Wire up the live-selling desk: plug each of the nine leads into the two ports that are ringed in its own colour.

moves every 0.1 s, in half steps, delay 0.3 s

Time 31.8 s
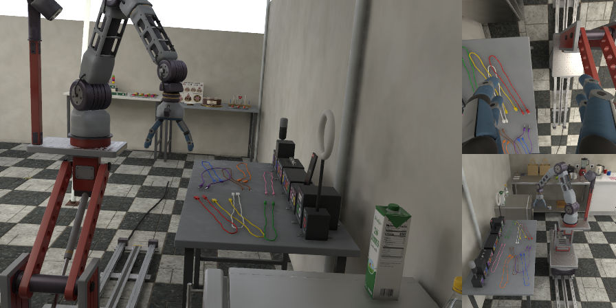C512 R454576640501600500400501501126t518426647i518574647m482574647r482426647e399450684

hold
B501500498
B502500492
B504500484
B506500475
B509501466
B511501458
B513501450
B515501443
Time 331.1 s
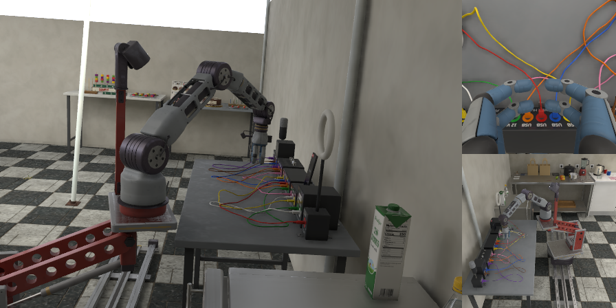C512 R535614761496600498500502600017t518483631i518516630m482516631r482483630e485515694

hold
hold
hold
Rt500497500i500504500m500504500r500497500
Rt500493500i500507500m500507500r500493500
Rt500490500i500510500m500510500r500490500
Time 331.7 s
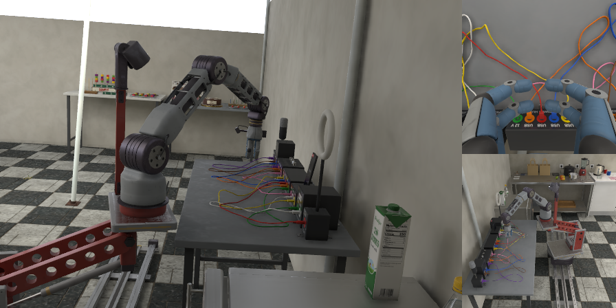C512 R531611761495600497500503600018t518483631i518517630m482517631r482483630e482513693

Rt500489501i500511500m500511500r500488500
Rt500489502i500512503m500512503r500488503
Rt500489507i500512508m500512508r500488508
Rt500489510i500512511m500512511r500488511
Ri500508509r500492509
hold
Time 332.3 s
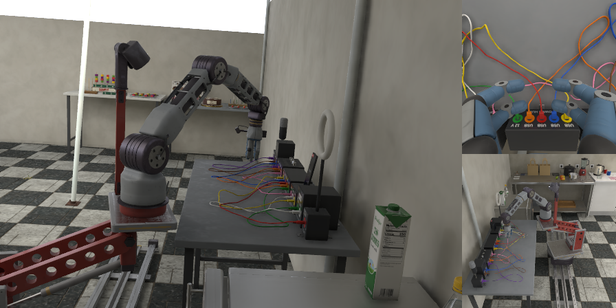C512 R531611761495600497500503600046t518469633i518531632m482531632r482469632e482513693

hold
hold
hold
Rt500499500
hold
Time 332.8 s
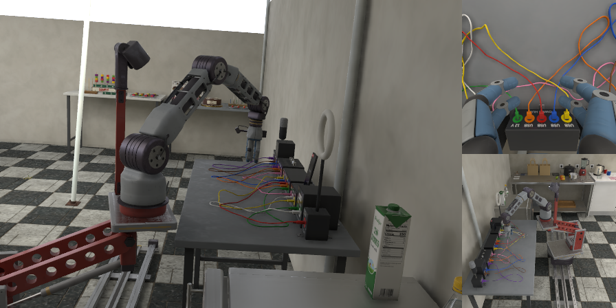C512 R531611761495600497500503600065t518460643i518541643m482541642r482459642e482513693

hold
hold
hold
hold
hold
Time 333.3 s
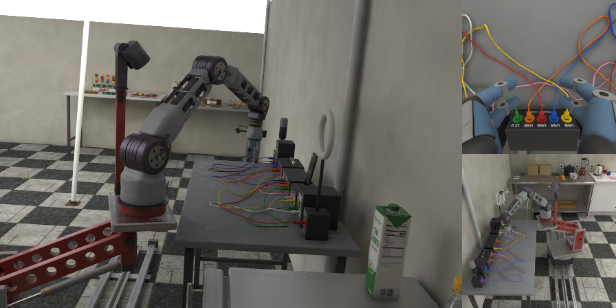C512 R531611761495600497500503600066t518459642i518541643m482541642r482459643e482513693

hold
hold
hold
